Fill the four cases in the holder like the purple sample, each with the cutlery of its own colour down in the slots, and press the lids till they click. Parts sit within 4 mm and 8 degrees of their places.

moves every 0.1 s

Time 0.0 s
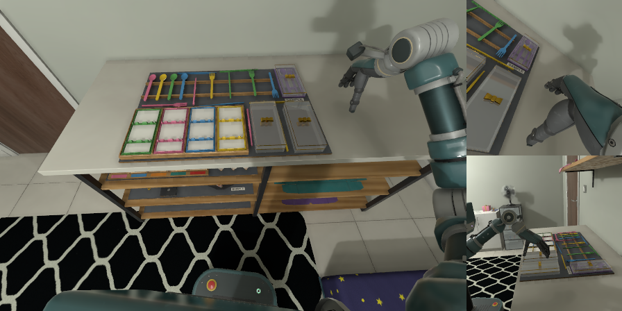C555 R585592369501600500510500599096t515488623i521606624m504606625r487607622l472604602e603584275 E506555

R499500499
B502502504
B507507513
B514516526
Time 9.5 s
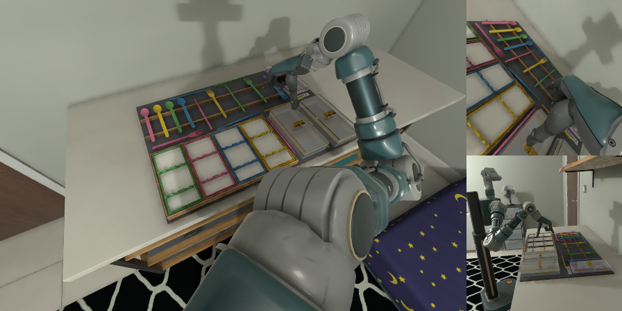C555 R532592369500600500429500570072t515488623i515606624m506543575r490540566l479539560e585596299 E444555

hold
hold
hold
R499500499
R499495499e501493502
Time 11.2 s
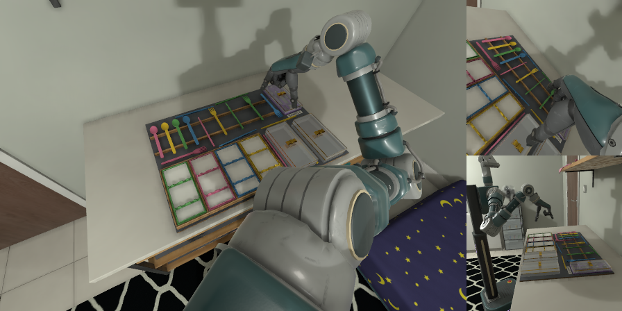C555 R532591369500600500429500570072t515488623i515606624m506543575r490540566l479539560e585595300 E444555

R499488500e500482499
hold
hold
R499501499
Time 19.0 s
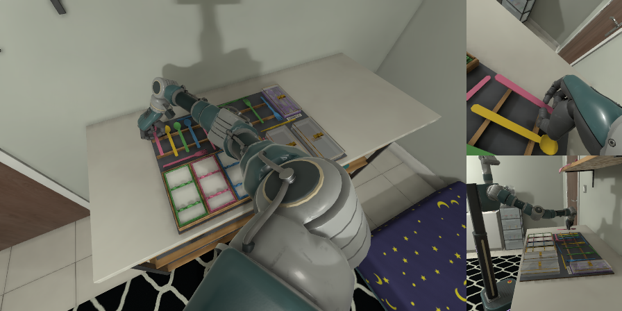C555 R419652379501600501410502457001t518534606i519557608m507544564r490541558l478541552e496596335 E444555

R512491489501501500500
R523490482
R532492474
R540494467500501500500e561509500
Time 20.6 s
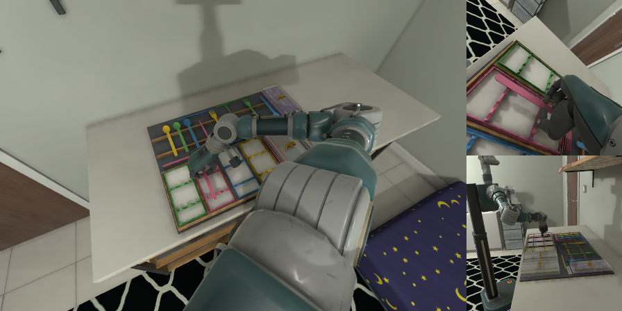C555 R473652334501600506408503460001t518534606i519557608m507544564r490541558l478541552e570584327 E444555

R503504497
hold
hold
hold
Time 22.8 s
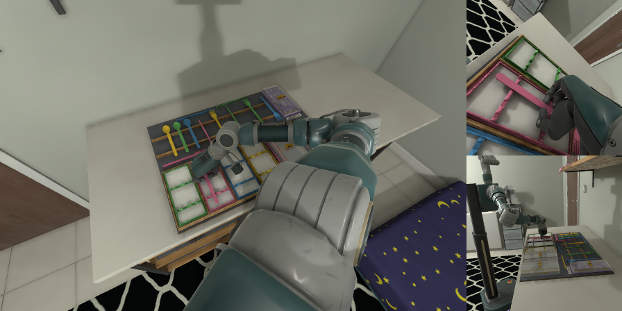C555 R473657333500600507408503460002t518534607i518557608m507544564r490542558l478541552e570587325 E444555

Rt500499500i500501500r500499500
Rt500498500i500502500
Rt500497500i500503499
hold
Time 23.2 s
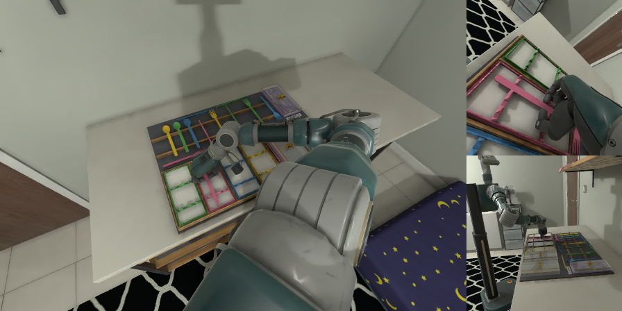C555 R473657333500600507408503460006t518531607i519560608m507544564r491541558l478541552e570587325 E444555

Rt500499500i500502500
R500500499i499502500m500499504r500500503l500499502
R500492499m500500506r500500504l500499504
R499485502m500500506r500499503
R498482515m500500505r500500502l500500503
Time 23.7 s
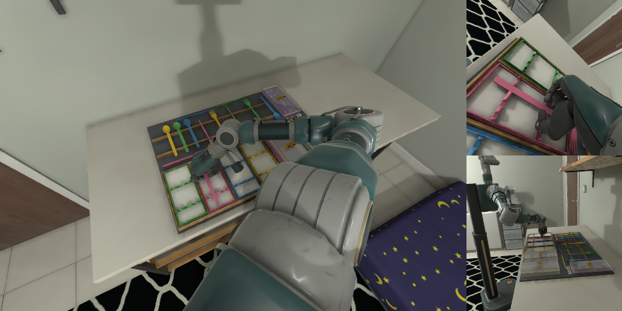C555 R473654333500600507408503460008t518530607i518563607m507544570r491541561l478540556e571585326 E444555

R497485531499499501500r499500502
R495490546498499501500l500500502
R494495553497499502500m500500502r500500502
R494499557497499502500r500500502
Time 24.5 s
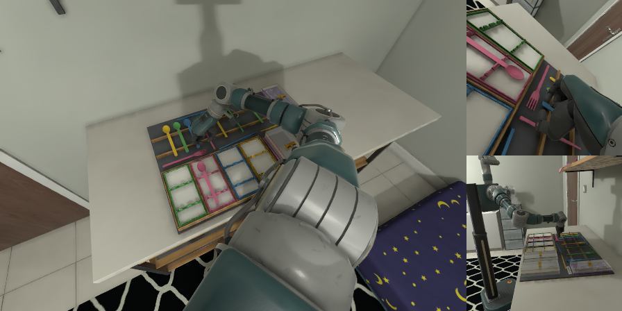C555 R469650373496600500410497457008t518530607i518563607m507543574r490541566l479540559e552593333 E444555

R496505541499499501500
R497506530
R498506520500500500500
R500504510
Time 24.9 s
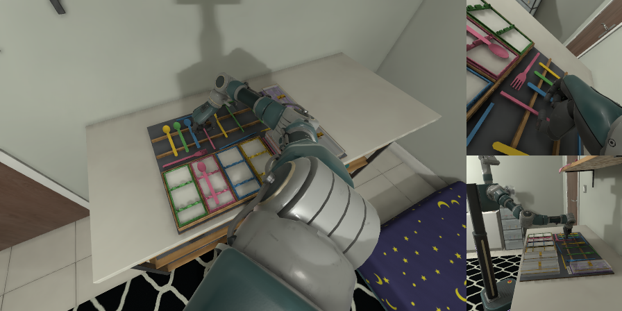C555 R468652387495600498410495457008t518530607i518563607m507543574r490541566l478539560e539596337 E444555

hold
R501501499
hold
Rt500503499i500498500
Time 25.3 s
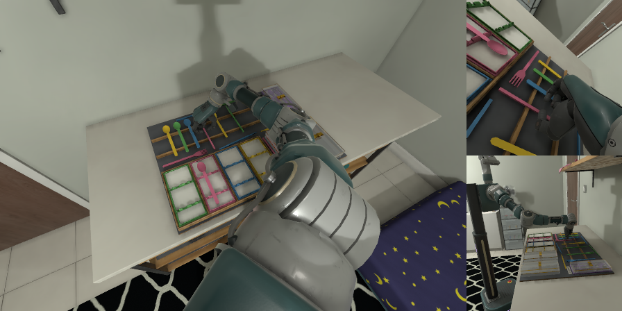C555 R468653388495600498410495457007t518531607i518563607m507543574r490541566l478539560e537596337 E444555

R502503499m500500499r500500499l501500499
R503508500t500502500m499500500r500499500l501500500
R503514500t500501499i500499499
R501518499t500500501i500500501r500500501
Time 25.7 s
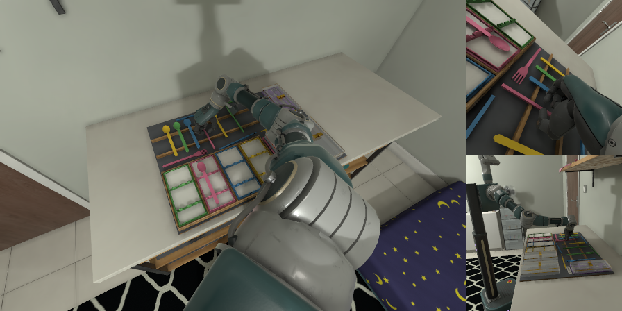C555 R469657388495600498410495457004t518533606i518561607m506543574r490540566l479539560e536597337 E444555

R500515498500499500500t500500499i500498500r500501500
R500509498t500500501i500500501
hold
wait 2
Ri500500499
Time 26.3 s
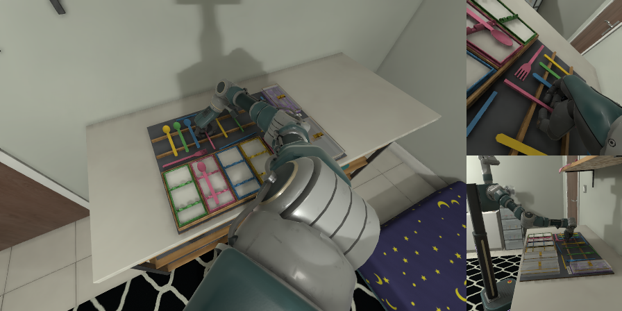C555 R469660388495600498410495456004t518533607i518561608m506543574r490541566l479539560e534599336 E444555

hold
R501499499
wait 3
R500500498t500504499i500496500
hold
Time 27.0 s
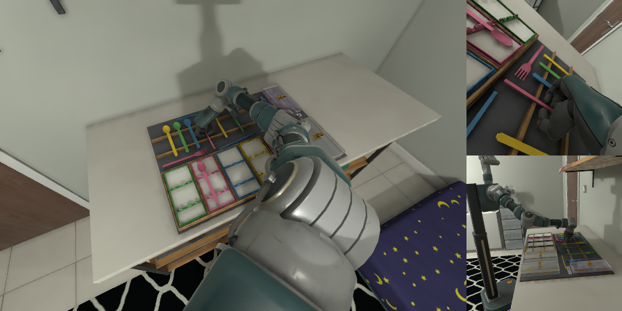C555 R469660388495600498410495456003t518534607i518560608m506543574r490541566l479539560e535598336 E444555

Ri500495500
Rt500502500i501495500
Ri501495500
Rt500497500i500499500
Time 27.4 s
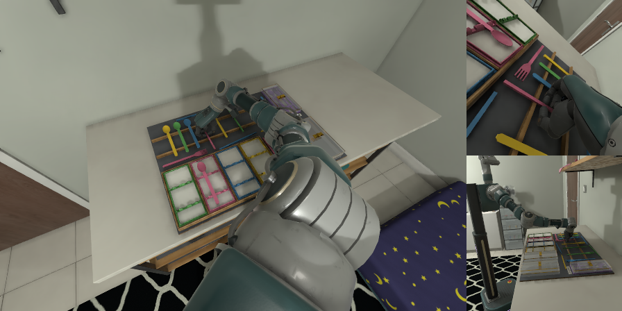C555 R469660388495600498410495456000t518537606i519556608m506543574r490541566l479539560e535598336 E444555

Rt500500498i500498498m501500499r500500499l500500499
Rt500502498i500498498m501500497r500500497l500500497
Ri500497498
R500498498m500500497r500500497l501500497
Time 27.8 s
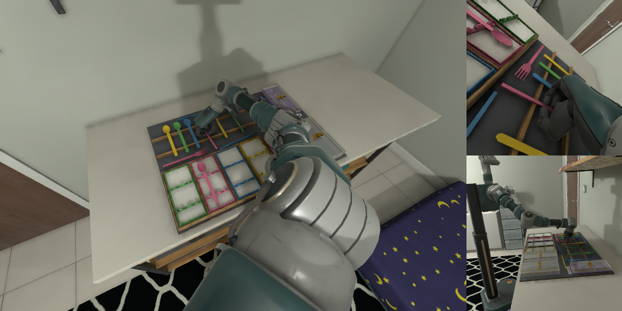C555 R469660388495600498410495456000t517536605i519555607m507543572r490541564l479539558e535598336 E444555

R500494498t501503500i501497499m500500497r500500497l501501497
R501489499m500500497r500500497
R501485499m500500497r500500497l500500498
R501480499t500503499i500496499m500500497l500501498
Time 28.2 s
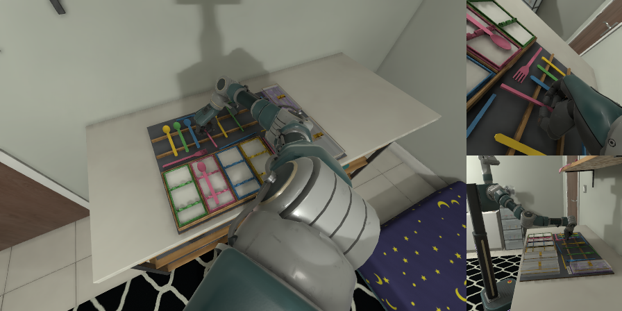C555 R469656388495600498410495456000t518537606i519554608m507543568r490541560l479540554e536597337 E444555

R500482498m500500497r499501498
R500489499t500504498i500496498m500501498l500501499
R500498498
Rr500501499
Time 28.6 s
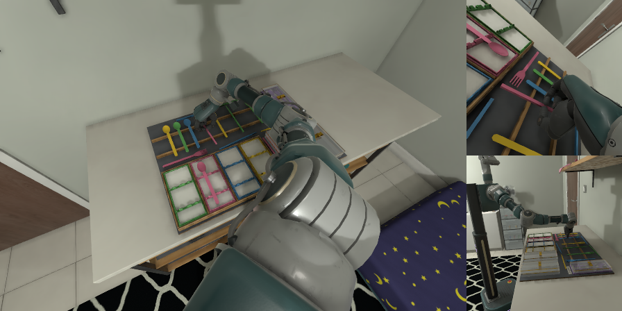C555 R469651388495600498410495456000t517537606i519554608m507544565r490541558l479541553e538596337 E444555

hold
hold
R500497491500501500500
R500494481
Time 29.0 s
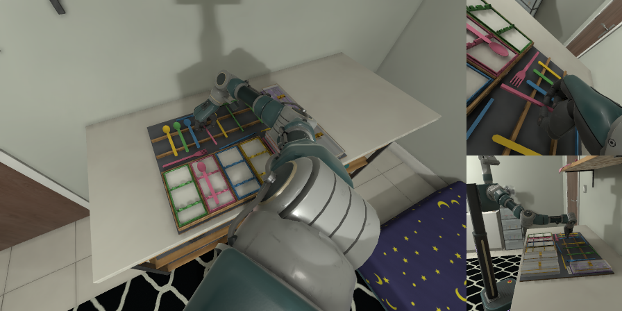C555 R469651388495600498410495456000t517537606i519554608m507544565r490542558l479541553e539596337 E444555

R501493468501502499500
R502494458501502499500e537489492
R502497448501503498500
R501498443501503498500
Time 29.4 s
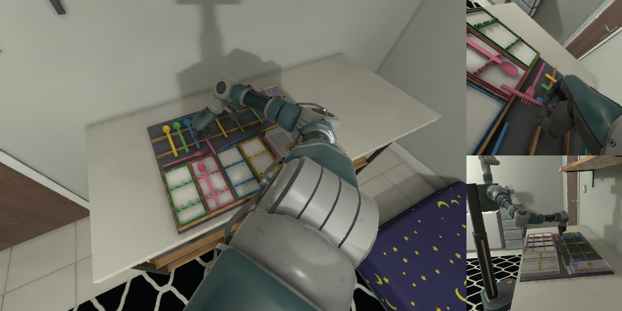C555 R470648372497600499409497459000t517537606i519554608m507544565r490542558l479541552e553592333 E444555

R500500439501503498500
R500500439501503498500
R500502439501503498500
R500503441500503498500
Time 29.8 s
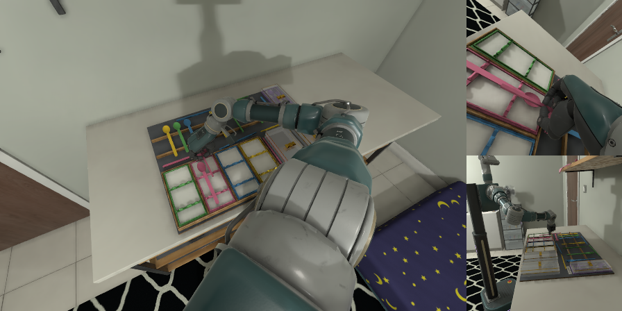C555 R470649348500600502407501463000t517537606i519554608m507544565r490542558l479541552e565585331 E444555

R500506447500503498500
R500508455
R500510466500502499500
R500510477
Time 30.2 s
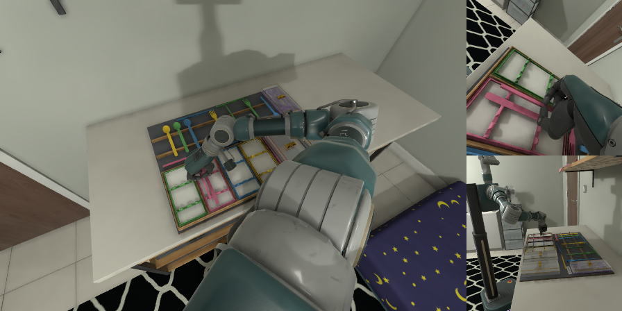C555 R470651330502600502406503466000t517537606i519554608m507544565r490542558l479541552e568583329 E444555

R500508488
hold
hold
hold
hold
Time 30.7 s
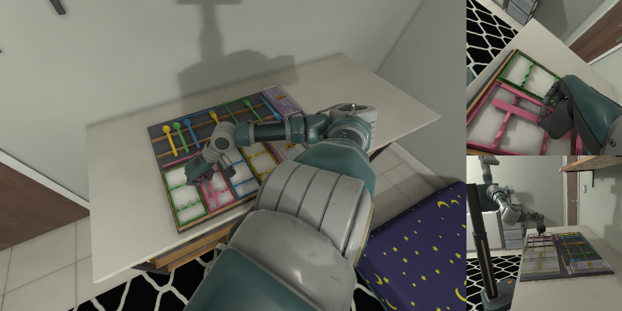C555 R470653327503600502406503466000t517537606i519554608m507544565r490542558l479541552e568585328 E444555

hold
R499501499
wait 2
R500501499
hold
R500502499
R500504499
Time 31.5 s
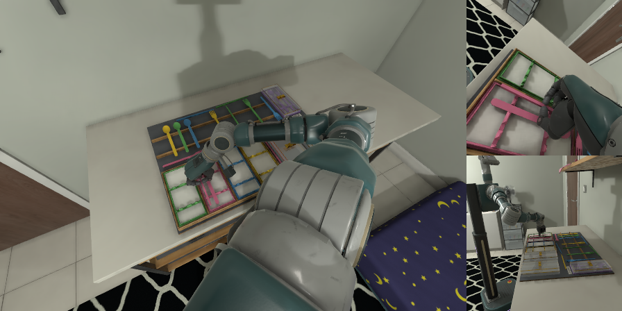C555 R470653327503600502406503466000t517537606i519554608m507544565r490542558l479541552e568585328 E444555

R500506499
R500507499501499500500
R500506499
R500505499
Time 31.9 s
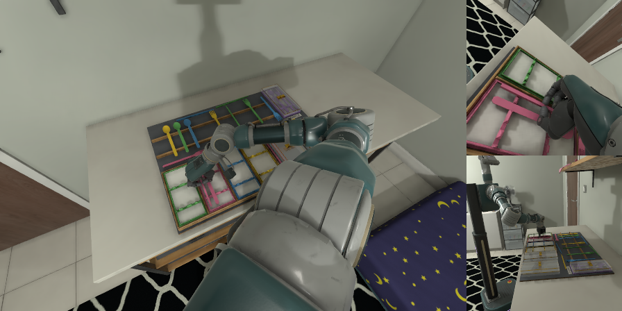C555 R470656327503600502406503465000t517537606i519554608m507544565r490542558l479541552e568587327 E444555

R500505499
hold
hold
hold
Rt500502499i500498499
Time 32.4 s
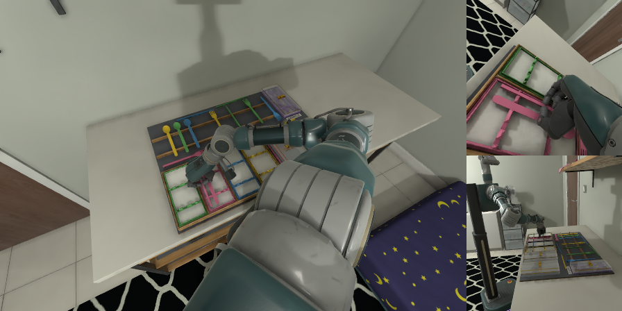C555 R470657327503600502406503465000t517537606i519554608m507544565r490542558l479541552e568587327 E444555

Rt500499500i500499500
Ri500501500
Rt500498500i500502500
Rt500498500i500503500
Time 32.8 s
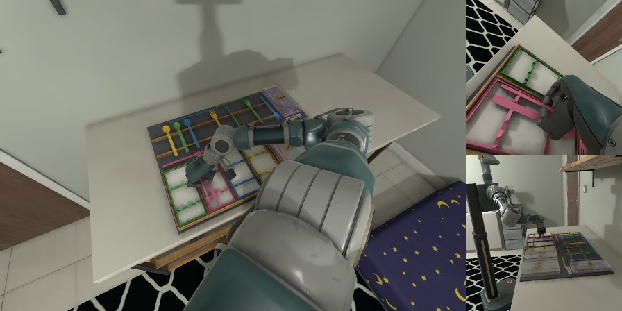C555 R470657327503600502406503465000t517536606i519555608m507544565r490542558l479541552e568587327 E444555

Rt500497500i499503500
Rt500497500i499504500
hold
Rt500498501i500501500
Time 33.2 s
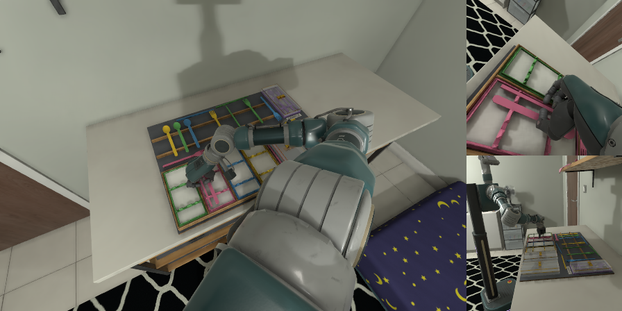C555 R470657327503600502406503465004t517533605i518559608m507544565r490542558l479541552e568587327 E444555

Rt500498501
R499498500
R497491502
R491486511
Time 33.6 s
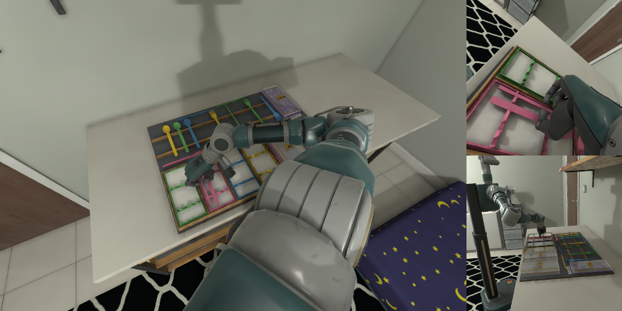C555 R469654328503600502406503465006t517531606i518559608m507544565r490542558l479541552e568587328 E444555

R483486523500499500500t501501500i500502500m500499504r500498503l500499502
R474489534499498500500t501502500m500500506r500497504
R468492542499498500500t500502500m500500506r500499506l500499505
R465494545500497501500m499500505
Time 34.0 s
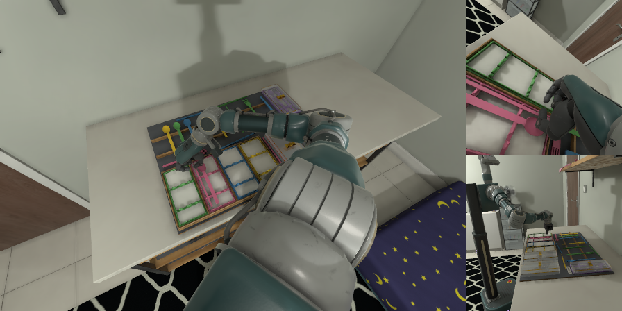C555 R459650343503600501407503463005t518533606i518561608m507544571r490540563l478539556e558592331 E444555

R465496546r500501503l501500504
R465497546500497501500r500500502
R465498546m500500501
R465500546501498500500r500500501
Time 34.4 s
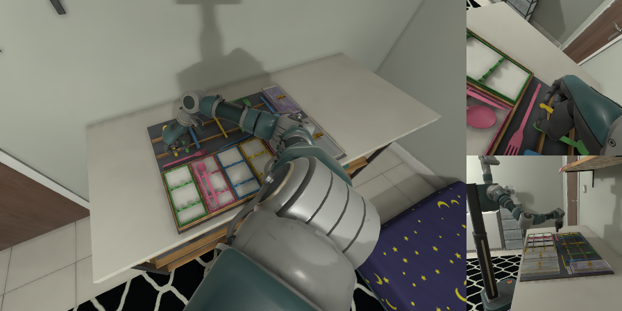C555 R445649362502600501408502460004t517533606i518561608m506543573r490540566l479539559e538600334 E444555

R466502546501498500500
R468504543501497501500
R472506538
R478508529501499500500
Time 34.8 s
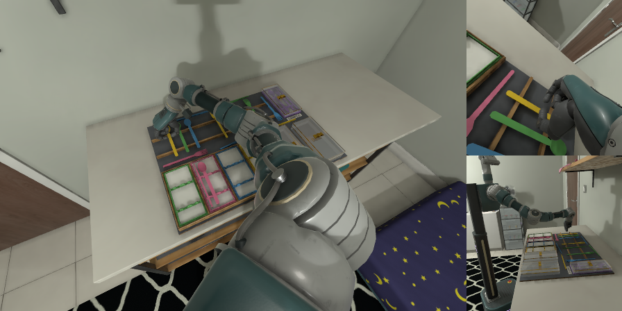C555 R433650377501600500410501457004t517533606i518561608m506543574r490540566l479539559e514599337 E444555

R486510519501499500500
R493509510
R498505504
hold
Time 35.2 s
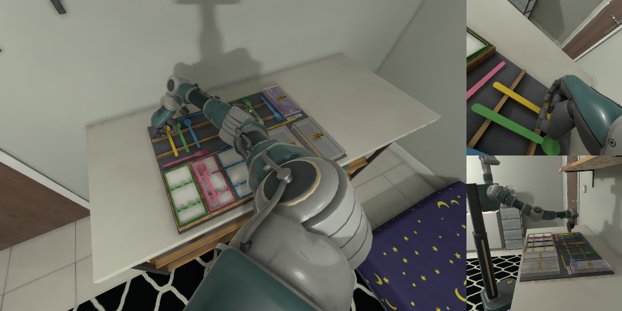C555 R429654383501600501410501456004t517533606i518561608m506543574r490540566l479539559e504596337 E444555

hold
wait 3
R501500498
hold
hold
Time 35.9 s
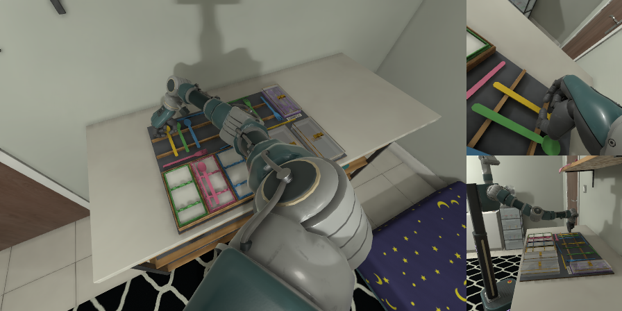C555 R429654383501600501410502456004t517533606i518561608m506543574r490540566l479539559e504597337 E444555

hold
R501506499t500496500i499503500
R501512499
R501515499t500497500
R501513499
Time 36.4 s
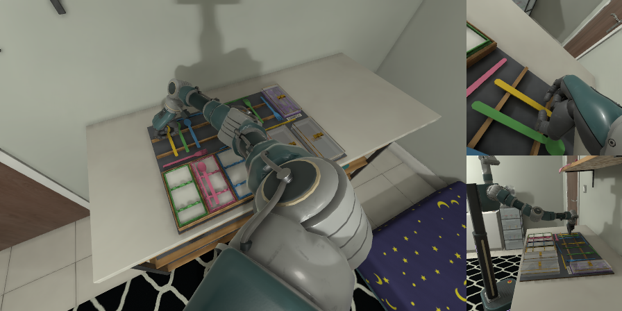C555 R430657384501600501410501457009t517530606i518564608m506544574r490540566l479539559e503597337 E444555

R501509499
R500506499
hold
hold
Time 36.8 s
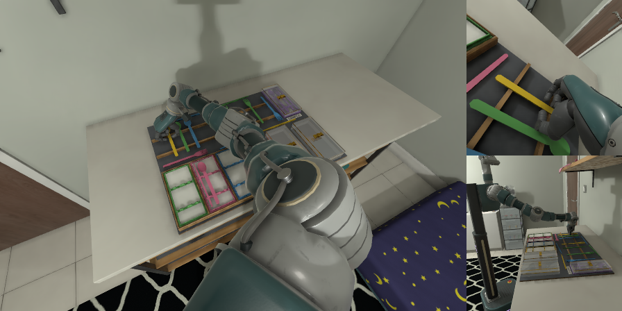C555 R430660384501600501410501457009t517530606i518564608m506544574r490540566l479539559e501597336 E444555

hold
Rt500503500i500497500
Rt500505500i501495500
Ri501495500
Ri501495500
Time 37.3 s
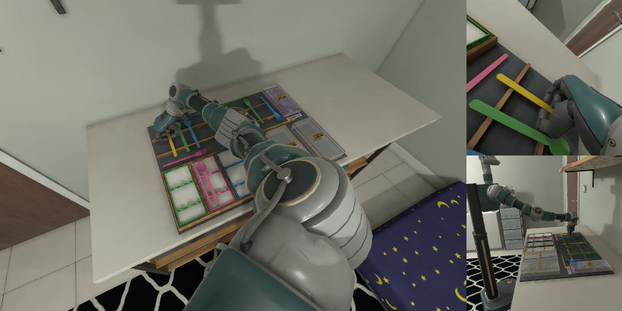C555 R430660384501600501410502457003t517533606i518560608m506543574r490540566l479539559e501597336 E444555

Rt500502500i500495500
Rt500498499i500499499
Rt500500498i500498497m500500499r500500498l500500499
Rt501502498i501497497m500500497r500500497l500500497
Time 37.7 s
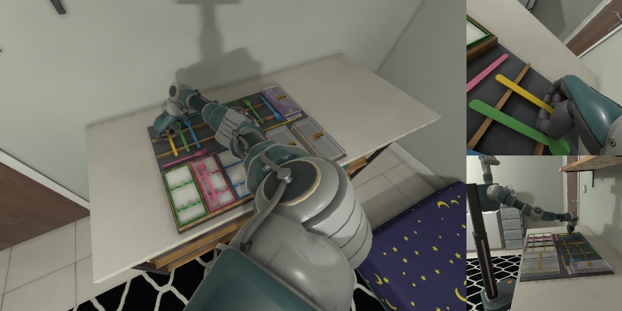C555 R430660384501600501410502457003t517533606i518558607m506543574r490540565l479540559e501597336 E444555

Rt501504499i501497499r500500497
R500499498i500497500m500500497r500500497l501500498
R500496498t500503499m500500497r500500497l501501498
R501492498i500496499m500500497r500500497l500500498
